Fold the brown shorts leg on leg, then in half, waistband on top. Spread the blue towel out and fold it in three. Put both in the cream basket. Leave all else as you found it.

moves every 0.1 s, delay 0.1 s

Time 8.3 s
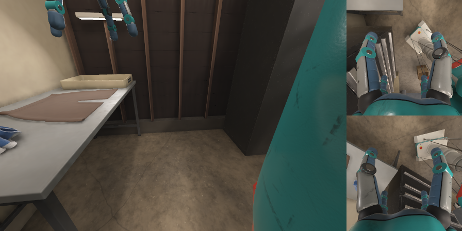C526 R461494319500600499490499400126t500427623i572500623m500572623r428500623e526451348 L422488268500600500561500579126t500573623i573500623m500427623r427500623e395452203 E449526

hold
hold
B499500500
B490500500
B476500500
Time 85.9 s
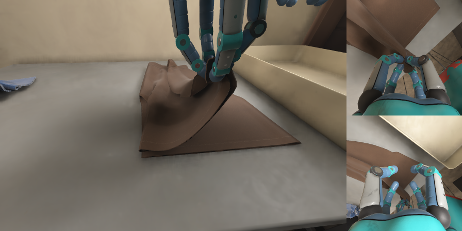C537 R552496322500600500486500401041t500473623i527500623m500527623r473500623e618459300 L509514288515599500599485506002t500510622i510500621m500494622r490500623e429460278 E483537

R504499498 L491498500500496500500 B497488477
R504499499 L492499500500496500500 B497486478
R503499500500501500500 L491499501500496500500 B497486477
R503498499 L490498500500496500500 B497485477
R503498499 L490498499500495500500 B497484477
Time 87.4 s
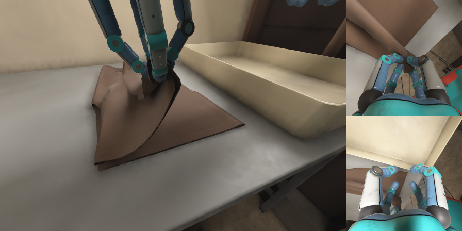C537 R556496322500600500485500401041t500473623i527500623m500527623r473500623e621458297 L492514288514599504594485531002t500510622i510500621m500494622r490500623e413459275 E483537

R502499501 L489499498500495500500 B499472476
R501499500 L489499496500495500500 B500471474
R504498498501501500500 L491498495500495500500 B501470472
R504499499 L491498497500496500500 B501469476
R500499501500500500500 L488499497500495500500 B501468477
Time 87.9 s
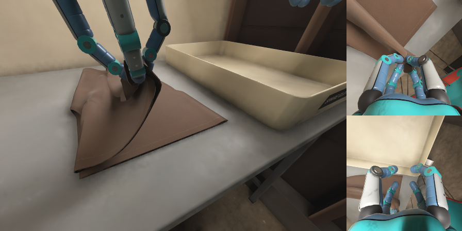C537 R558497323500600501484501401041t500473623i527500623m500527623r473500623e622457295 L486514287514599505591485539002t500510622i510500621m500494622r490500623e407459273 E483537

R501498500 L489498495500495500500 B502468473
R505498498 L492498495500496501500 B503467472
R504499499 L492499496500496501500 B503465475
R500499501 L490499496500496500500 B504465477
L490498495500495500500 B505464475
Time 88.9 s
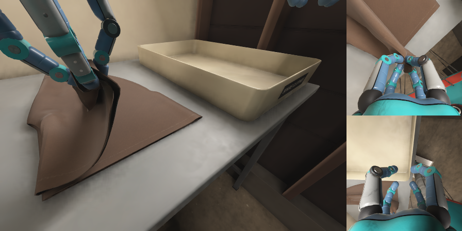C537 R558496324500600500486500401041t500473623i527500623m500527623r473500623e622458295 L474514283512599508582485555002t500510622i510500621m500494622r490500623e396458268 E483537

R505499499500501500500 L495499496500497500500 B504460480
R502499500500500500500 L494499496500497500500 B504459485
R498499500 L492498494500496500500 B504458485
R500498499 L493498494500496500500 B504458485
R501499500 L494499495500497500500 B504457487
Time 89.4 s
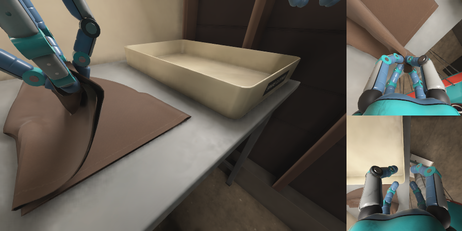C537 R559496325500600501486501401041t500473623i527500623m500527623r473500623e623457295 L470514280512599509578485560002t500510622i510500621m500494622r490500623e393457266 E483537

R500499500 L495499495500497500500 B504456487
R500499500500499500500 L496498495 B504456489
L495498496500498500500 B503455491
R500498500 L495499496500497500500 B503455489
R501498499 L497498496 B503454486
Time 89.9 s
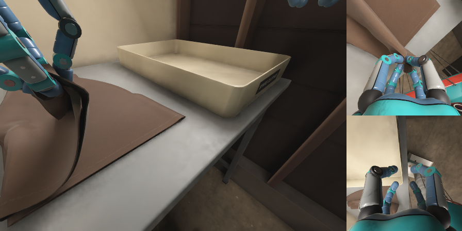C537 R559497325500600500487500401041t500473623i527500623m500527623r473500623e623458295 L467514278512599509575485564002t500510622i510500621m500494622r490500623e390457264 E483537

R503499500 L499499497500499501500 B504454490
R499499500 L497499497500498500500 B504453493
R497498501500499500500 L496498496500497500500 B503453498
R495498502500498500500 L495498496500497500500 B503452500
L497498496 B502453493
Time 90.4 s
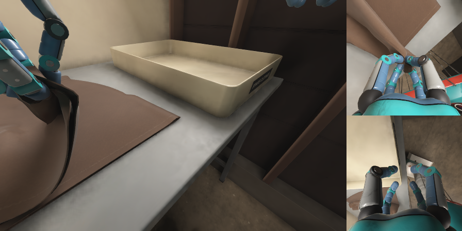C537 R558497326500600500488500401041t500473623i527500623m500527623r473500623e622458295 L465514277511599510572485568002t500510622i510500621m500494622r490500623e388457263 E483537

R503499498500501500500 L501498498 B502453494
B503453493
R502498498
R500499501500499500500 L500499499
R493499503500498500500 L496499497500498500500
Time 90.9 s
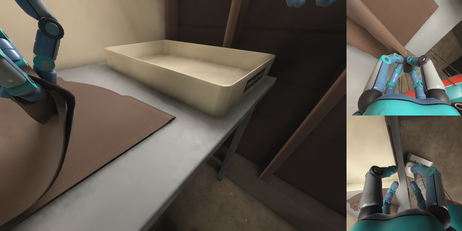C537 R558497326500600500488500401041t500473623i527500623m500527623r473500623e622458295 L465514276511599510572485568002t500510622i510500621m500494622r490500623e387457263 E483537

R493498502 L496499496
R500498499
R505499497500501500500 L503499500500501500500
R504499497 L503498502500502500500
R502499498
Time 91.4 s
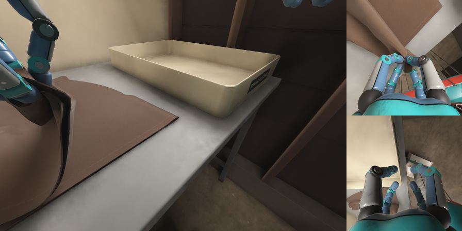C537 R558497326500600500489500401041t500473623i527500623m500527623r473500623e621458296 L465514276511599510571485569002t500510622i510500621m500494622r490500623e387457262 E483537

hold
R500498498
R498498500 L500499498500499500500
R500499500 L500499500500500500500 B500500500
hold
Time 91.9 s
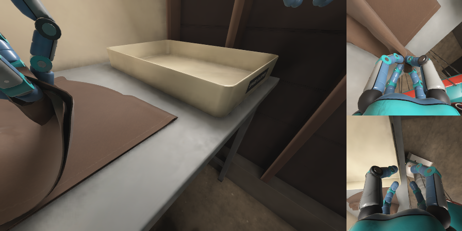C537 R557496326500600500489500401041t500473623i527500623m500527623r473500623e621458296 L465514276511599510571485569002t500510622i510500621m500494622r490500623e387457262 E483537

hold
R497498500500499500500 L498498498500499500500 E505500
R496499502 L497499499 E526499
R500499499 E558497
R503498497 L502498498 E590496
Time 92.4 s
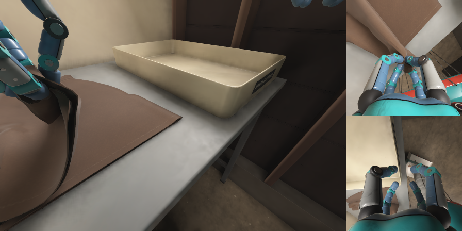C537 R563497323500600500484500401041t500473623i527500623m500527623r473500623e625459289 L467514278512599509575485565002t500510622i510500621m500494622r490500623e389457268 E486537

R502499498 L502499500500501500500 E610495
R501499499500501500500 E614495
E600496
E570497
L500498499
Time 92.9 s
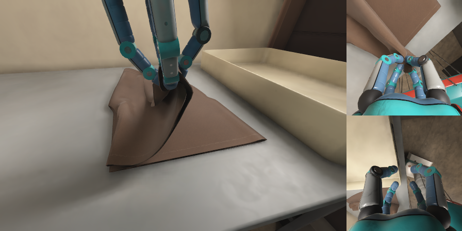C536 R603497273500600500434500425041t500473623i527500623m500527623r473500623e638459212 L499514286514599501598485515002t500510622i510500621m500494622r490500623e427457319 E518536

R500499499
hold
hold
hold
hold
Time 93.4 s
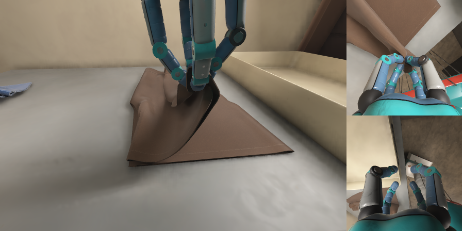C536 R607497264500600500427500431041t500473623i527500623m500527623r473500623e636459200 L504514286515599500599485506002t500510622i510500621m500494622r490500623e435457325 E523535

L501499499
L506503500500500504500
L511507501500500508500
L514508500500500509500
L514508500500499508500
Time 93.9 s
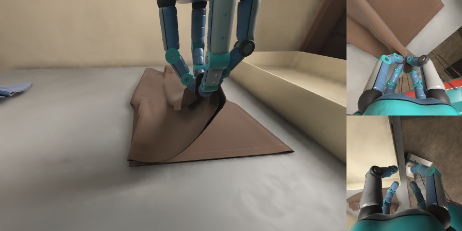C536 R607497264500600500427500431041t500473623i527500623m500527623r473500623e636459200 L507517286507600500600493506002t500510622i510500621m500494622r490500623e441458325 E523535

L514508501500499508500
L514508501500500509500
L514508501500500509500i472500477
L514508501500500509500
L514508501500500509500
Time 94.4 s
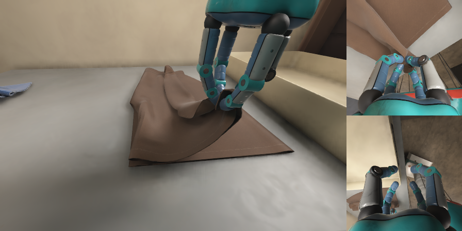C536 R607497264500600500427500431041t500473623i527500623m500527623r473500623e636459200 L515522287490599499599510507002t500510622i510500621m500494622r491500623e455460322 E523535

L514508500500499508500
L513510500500499507500
L512512501500500507500
L512512501500501506500
L512512501500500506500
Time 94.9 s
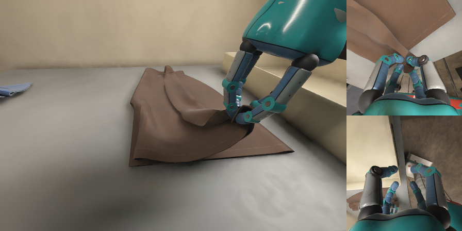C536 R607497264500600500427500431041t500473623i527500623m500527623r473500623e636459200 L522528288475597498597525507002t500510622i510500621m500494622r491500623e468464317 E523535

L512512501500500506500
L512512500499500506500
L512513500499500506500
L512513501500500506500
L512512501500500506500
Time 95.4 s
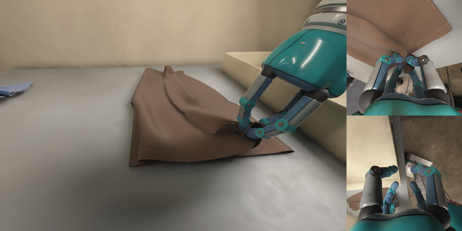C536 R607497264500600500427500431041t500473623i527500623m500527623r473500623e636459200 L528536289463593497593537507002t500510622i510500621m500494622r491500623e479470310 E523535

L511511500500500506500
L507506500
hold
hold
hold
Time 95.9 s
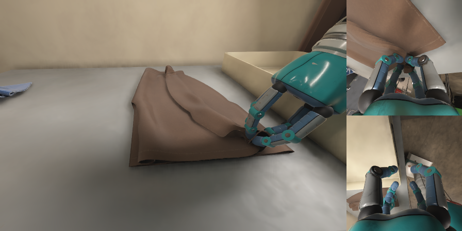C536 R607497264500600500427500431041t500473623i527500623m500527623r473500623e636459200 L532540289457590497590543507002t500510622i510500621m500494622r491500623e486474304 E523535

hold
hold
L500499499500500501500
L501499499
hold
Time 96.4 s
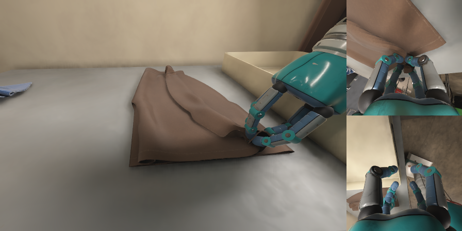C536 R607497264500600500427500431041t500473623i527500623m500527623r473500623e636459200 L532540289457590497590544507002t500510622i510500621m500494622r491500623e486474304 E523535

hold
hold
L498498499t500481486i475500480m500528476r531500475
L496498499t500494495i490500492m500510490r514500490
L496498499t500511500i509500500m500488499r491500499
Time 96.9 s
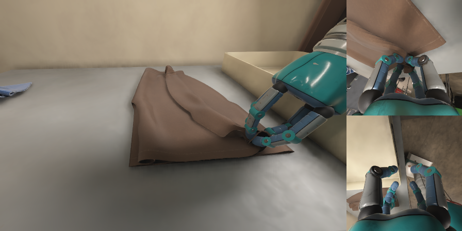C536 R607497264500600500427500431041t500473623i527500623m500527623r473500623e636459200 L532540289457590497590544507003t500510622i510500621m500494622r490500623e486474304 E523535

L496498499t500516501i516500502m500479501r483500500
L499498499500500499500t500517502i518500503m500477502r481500501
L502498499t500510501i512500502m500485502r487500501
L503498499t500503501i505500501m500495501r495500501
L504498499500500499500
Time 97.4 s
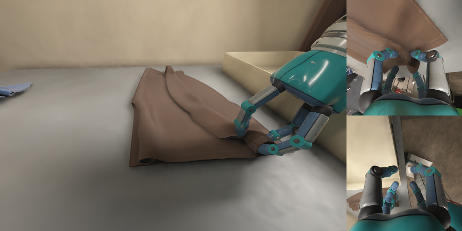C536 R607497264500600500427500431041t500473623i527500623m500527623r473500623e636459200 L531539289457590497590543507042t500528623i527500623m500473623r473500623e485474305 E523535

L504498499t500499500i499500500
L503499499500500499500
L503499498
L504498498501500498500
L507496499501500496500
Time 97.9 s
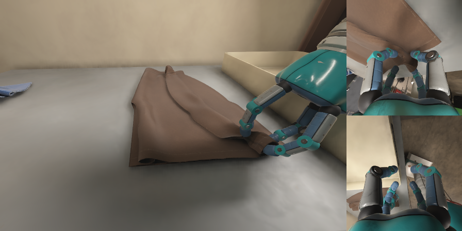C536 R607497264500600500427500431041t500473623i527500623m500527623r473500623e636459200 L534539288459591497591541507040t500527623i527500623m500473623r473500623e486474304 E523535

L510495499500500494500
L511495499500500494500
L510496499501500494500
L510496498501500493500
L510495498500500493500
